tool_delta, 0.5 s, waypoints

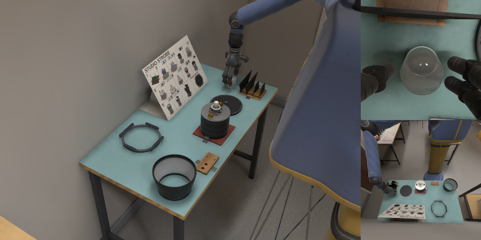R 294 1250 1839, 0 100 0, -52 0 -85, 71, tips 0 -47 176, 15 46 178, -15 46 178. Base. Camera 2070, 0 65 76, 100 0 0

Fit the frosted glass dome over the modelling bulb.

R500500500500500500484t500509500i500491500m500491500 B500500500
